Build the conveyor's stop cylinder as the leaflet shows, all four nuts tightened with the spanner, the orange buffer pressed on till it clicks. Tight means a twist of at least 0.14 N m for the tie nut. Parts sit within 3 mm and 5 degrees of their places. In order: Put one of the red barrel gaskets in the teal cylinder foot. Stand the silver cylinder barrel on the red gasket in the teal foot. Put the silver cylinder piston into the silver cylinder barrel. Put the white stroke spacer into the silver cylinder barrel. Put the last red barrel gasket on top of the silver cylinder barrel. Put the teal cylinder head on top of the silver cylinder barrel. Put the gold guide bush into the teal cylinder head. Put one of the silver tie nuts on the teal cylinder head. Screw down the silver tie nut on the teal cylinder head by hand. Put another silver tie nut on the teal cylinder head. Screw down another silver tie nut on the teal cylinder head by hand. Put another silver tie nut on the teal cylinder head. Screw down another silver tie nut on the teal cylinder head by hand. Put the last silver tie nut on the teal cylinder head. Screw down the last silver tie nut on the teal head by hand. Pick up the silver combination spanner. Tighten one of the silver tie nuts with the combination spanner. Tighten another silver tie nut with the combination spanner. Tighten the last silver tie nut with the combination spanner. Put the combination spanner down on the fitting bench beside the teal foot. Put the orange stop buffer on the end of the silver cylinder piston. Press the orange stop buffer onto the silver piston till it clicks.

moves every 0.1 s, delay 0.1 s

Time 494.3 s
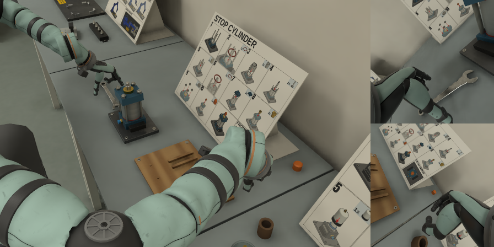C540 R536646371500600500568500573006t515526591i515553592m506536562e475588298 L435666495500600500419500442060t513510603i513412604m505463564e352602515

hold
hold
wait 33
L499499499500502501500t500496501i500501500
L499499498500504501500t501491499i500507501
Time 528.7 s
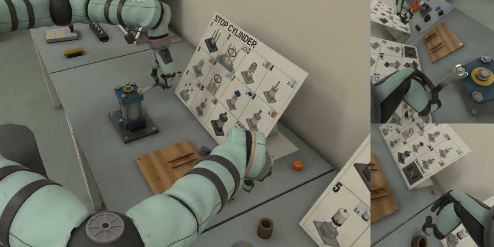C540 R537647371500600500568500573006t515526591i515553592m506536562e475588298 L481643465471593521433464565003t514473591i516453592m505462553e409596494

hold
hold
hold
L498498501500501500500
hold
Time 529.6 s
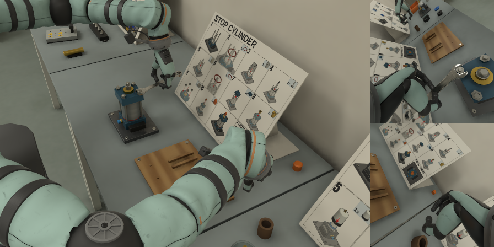C540 R536647371500600500568500573006t515526591i515553592m506536562e475588298 L481643464473593524439464571003t515473591i516453592m505462553e410597492

L504498489500518500500
L504498489500517499500
L502498493500511499500
L499498498
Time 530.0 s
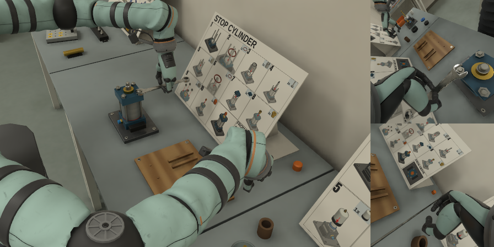C540 R537647371500600500568500573006t515526591i515553592m506536562e475588298 L483643461478593529454464581003t514473591i516453592m505462553e414597488

hold
hold
L500498495500508500500
L501498490500516500500
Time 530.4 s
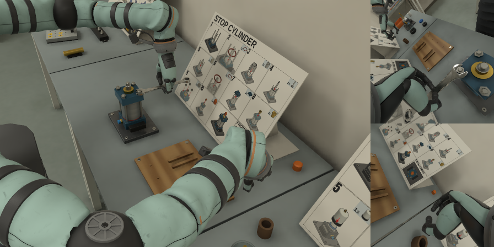C540 R536647371500600500568500573006t515526591i515553592m506536562e475588298 L484643460480593530459464584003t514473591i516453592m505462553e415597487

L501498488500518500500
L500498488500517500500
L499498492500510500500
L498498498500503500500
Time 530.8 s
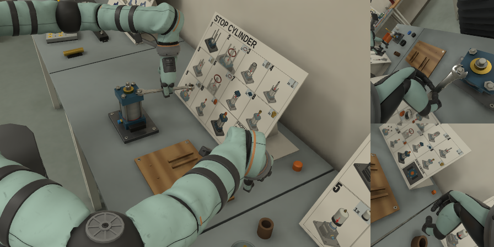C540 R537647371500600500568500573006t515526591i515553592m506536562e475588298 L485643456487593534479464591003t514473591i516453592m505462553e418597482

L498498500
hold
L498498499500502500500
L498498495500508500500
L498498490500515499500
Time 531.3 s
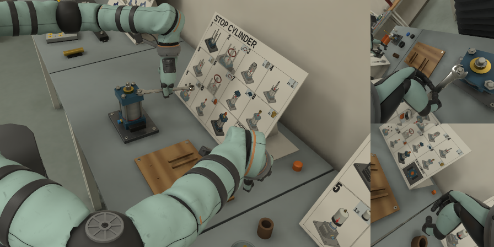C540 R537647371500600500568500573006t515526591i515553592m506536562e475588298 L485643455488593534484464592003t514473591i516453592m505462553e419597481

L498498487500518499500
L497498488500517500500
L497498494500511500500
hold
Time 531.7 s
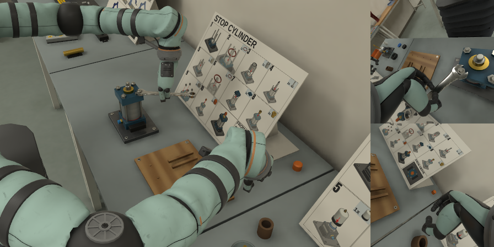C540 R537647371500600500568500573006t515526591i515553592m506536562e475588298 L485643451497593536505464593003t514474591i516454592m505462553e421598478

L498498499
hold
L498498499500501500500
L497498495500508500500
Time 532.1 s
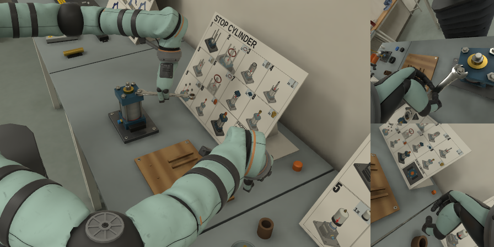C540 R537647371500600500568500573006t515526591i515553592m506536562e475588298 L485643450497593536506464593003t514474591i516454592m505462553e421598478

L495498491500515500500
L494498488500518500500
L493498488500517500500
L495498492500511500500
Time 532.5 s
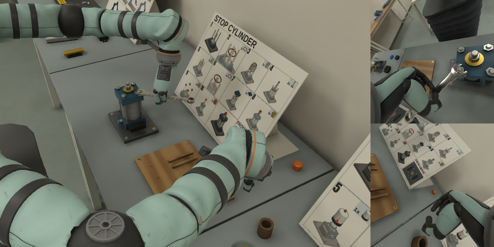C540 R537647371500600500568500573006t515526591i515553592m506536562e475588298 L483643446506593536529464589003t514474591i516454592m505462553e422598475

hold
hold
hold
L497497497500502500500
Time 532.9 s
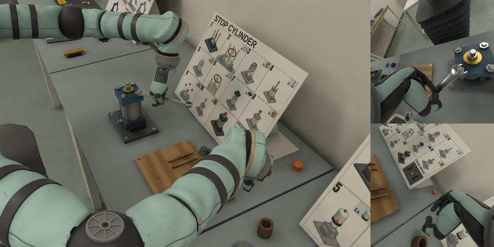C540 R537647371500600500568500573006t515526591i515553592m506536562e475588298 L483643446507593535532464588004t515474591i516454592m505462553e422598475

L496497496500504500500
L496498497500503500500
hold
hold
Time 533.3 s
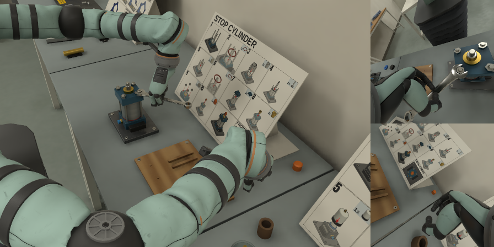C540 R537647371500600500568500573006t515526591i515553592m506536562e475588298 L483643445509593535536464586004t514474592i516454592m505462553e422598475

L499498501500495500500
L501498504500491500500
L500498503500493499500t501491495i500503498
L500498501
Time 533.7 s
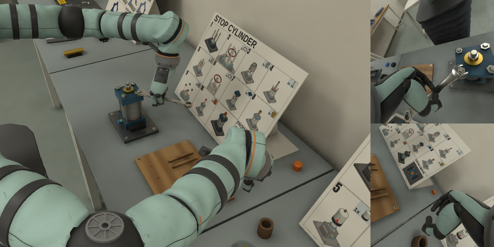C540 R536646371500600500568500573006t515526591i515553592m506536562e475588298 L483643446506593536529464589003t514474591i516454592m505462553e422598475

L501498500
L502497499
L502496498
L502495497
